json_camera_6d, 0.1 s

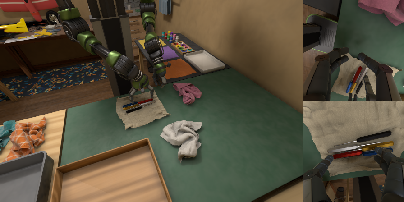R -55 -17 802, 2 72 69, -96 20 -18, 101, tips 0 -59 146, 12 59 146, -12 58 147. L 53 -104 873, 4 72 70, 54 57 -61, 22, tips 0 20 145, 12 -19 147, -12 -19 146. Base. Camera 600, -4 -71 -70
{"right": {"position": [-0.055, -0.017, 0.802], "rotation": [0.273, 0.663, -0.697, -0.962, 0.203, -0.183], "gripper": 0.101, "thumb": [0.000, -0.059, 0.146], "index": [0.012, 0.059, 0.146], "middle": [-0.012, 0.058, 0.147]}, "left": {"position": [0.053, -0.104, 0.873], "rotation": [0.839, -0.402, 0.367, 0.543, 0.572, -0.615], "gripper": 0.022, "thumb": [0.000, 0.020, 0.145], "index": [0.012, -0.019, 0.147], "middle": [-0.012, -0.019, 0.146]}, "base": [0.000, 0.000, 0.000]}

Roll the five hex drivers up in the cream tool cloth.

{"right": {"position": [-0.066, -0.014, 0.796], "rotation": [0.236, 0.672, -0.702, -0.971, 0.189, -0.146], "gripper": 0.101, "thumb": [0.000, -0.060, 0.146], "index": [0.012, 0.059, 0.147], "middle": [-0.012, 0.058, 0.146]}, "left": {"position": [0.053, -0.104, 0.873], "rotation": [0.839, -0.402, 0.366, 0.543, 0.572, -0.615], "gripper": 0.022, "thumb": [0.000, 0.020, 0.145], "index": [0.012, -0.020, 0.147], "middle": [-0.012, -0.020, 0.147]}, "base": [0.000, 0.000, 0.000]}
